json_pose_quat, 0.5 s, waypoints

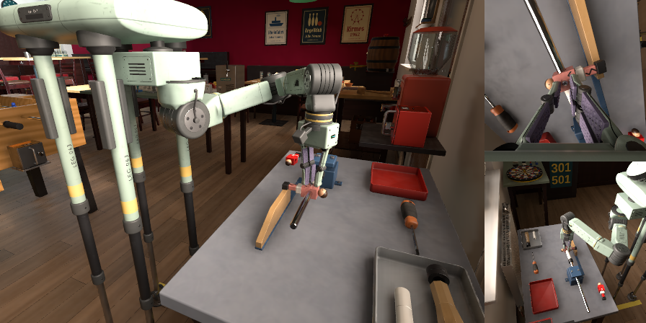R 600 19 879, 0 0 -100, -92 40 0, 16. Base. Camera 700 -639 1177, -39 85 -36, 91 41 -1
{"arm": {"position": [0.600, 0.019, 0.879], "rotation": [0.002, -0.548, 0.836, -0.001], "gripper": 0.016}, "base": [0.000, 0.000, 0.000]}

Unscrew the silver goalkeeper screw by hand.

{"arm": {"position": [0.604, 0.013, 0.878], "rotation": [0.002, 0.022, 1.000, 0.002]}}
